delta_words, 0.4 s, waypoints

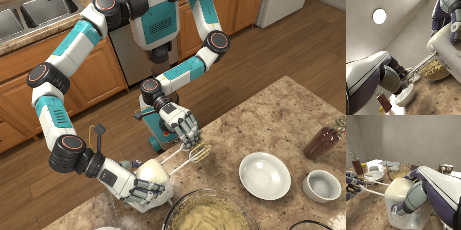R -115 571 202, 61 75 26, 58 -20 -79, 79, tips 16 3 122, 22 99 121, 4 94 123, -12 91 119, -28 92 103. L -9 581 305, 48 62 -62, -33 78 52, 12, tips 12 -32 121, 20 -61 122, 4 -58 122, -12 -55 119, -28 -57 107. Camera 726, -8 81 58, 100 9 0

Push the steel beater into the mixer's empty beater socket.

R right 1 tipaway 0 open 3t500499500i500501500m500502500r500502500l500501500 L right 1 away 1 tipaway 0 open 3t500502500i500498500m500498500r500499500l500499500
